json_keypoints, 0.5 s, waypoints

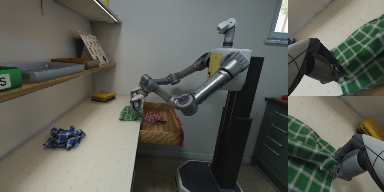R 708 -223 867, -11 0 -99, 99 0 -11, 0, tips 18 46 133, 25 58 136, 7 56 135, -11 51 131. L 675 51 872, -10 -1 -99, -99 -3 10, 0, tips 18 -45 134, 25 -58 136, 7 -57 136, -11 -51 131. Base. Camera 597 1216 1313, 2 -96 -26, -100 -4 7
{"right": {"points": [720.9, -223.5, 986.6, 697.8, -223.4, 868.4, 717.7, -223.4, 866.2], "thumb": [18.0, 46.4, 132.7], "index": [25.2, 57.6, 135.8], "middle": [6.6, 55.8, 134.9], "ring": [-11.2, 51.2, 131.2]}, "left": {"points": [687.0, 51.8, 991.5, 664.8, 50.7, 873.2, 684.7, 51.4, 871.1], "thumb": [17.7, -45.2, 134.0], "index": [25.4, -57.7, 135.8], "middle": [6.8, -56.6, 135.6], "ring": [-11.1, -51.2, 131.5]}, "base": [0.0, 0.0, 0.000]}

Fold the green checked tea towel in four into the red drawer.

{"right": {"points": [724.7, -223.4, 992.6, 704.5, -223.2, 873.9, 724.4, -223.4, 872.2], "thumb": [22.0, 79.3, 114.7], "index": [20.1, 34.4, 124.3], "middle": [5.5, 45.0, 129.6], "ring": [-11.2, 51.1, 131.1]}, "left": {"points": [692.8, 51.9, 999.3, 672.1, 51.0, 880.6, 692.0, 51.6, 878.8], "thumb": [18.8, -53.6, 130.8], "index": [24.1, -50.8, 132.8], "middle": [6.6, -53.5, 134.3]}}
